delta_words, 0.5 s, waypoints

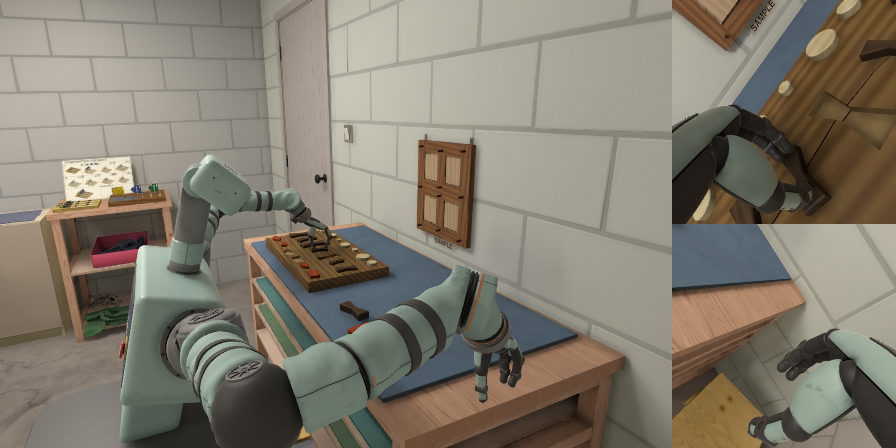R 231 419 564, 2 100 -3, 78 1 62, 50, tips 13 8 104, 17 70 106, 4 71 105. L -75 498 1512, 1 100 -1, -98 1 -21, 34, tips 13 -16 104, 18 -63 105, 3 -64 105. Base. Camera 568, -1 27 96, 100 3 0

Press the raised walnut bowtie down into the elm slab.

R right 2 away 4 tipaway 0 close 1t500500500i500500500 L right 3 up 5 near 7 cw 1 open 25t500515500i500487500m500489501 B500500500
